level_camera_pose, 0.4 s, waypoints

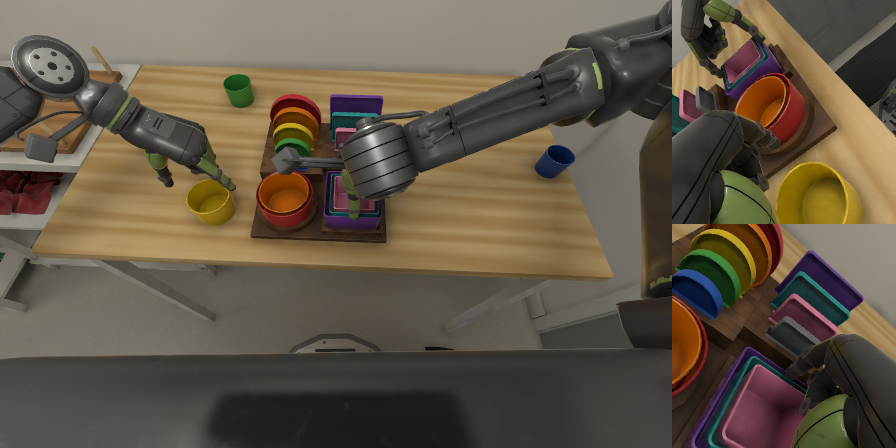R 33 423 305, 0 100 0, 5 0 100, 57, tips 15 -2 125, 15 96 125, 6 43 74, -10 40 66, -21 39 60. L -241 415 313, 1 100 0, -100 1 8, 68, tips 15 10 123, 15 -103 124, 6 -44 75, -10 -40 66, -21 -39 60. Base. Head -1 61. Camera 508, 0 87 49, 100 0 0
R508606326500600500505500600057t500500500i500500500m500500500r500500500l500500500 L440604328501600500400501508068t500500500i500500500m500500500r500500500l500500500 B500500500 E500500

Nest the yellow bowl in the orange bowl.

R508606326499600500504500600056t499500500 L439611329501600499400501508064t500494501i500505501l501501501 B500501500 E501500
